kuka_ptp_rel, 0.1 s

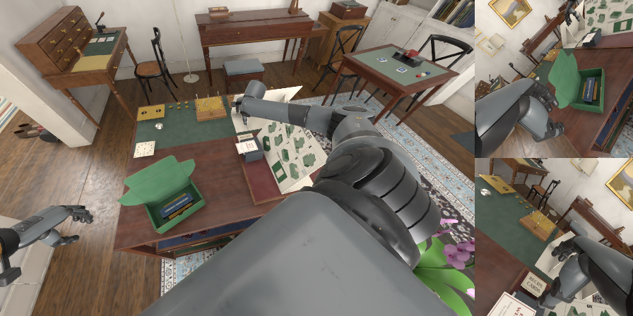R joints 27 65 -42 84 41 -49 53, 638 -458 1057, -1 1 -100, 94 -34 -2, 83, tips 17 -3 124, 28 96 125, 6 96 125, -17 97 121. L joints 110 97 -145 132 67 -11 15, 462 261 1125, 1 -1 -100, -71 70 -1, 31, tips 17 -23 123, 26 -71 124, 6 -71 125, -15 -71 121. Torso joints 883. Base. Head -36 55. Camera 108 -43 1632, 46 -34 -82, -59 -81 0

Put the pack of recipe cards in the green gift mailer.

R: PTP_REL {A1 2.28, A2 -1.36, A3 -0.30, A4 -4.98, A5 1.76, A6 0.88, A7 -2.89}
R: GRIP(83.1)
L: PTP_REL {A1 -0.01, A2 0.04, A3 0.01, A4 0.03, A5 -0.05, A6 -0.02, A7 0.02}
L: GRIP(31.2)
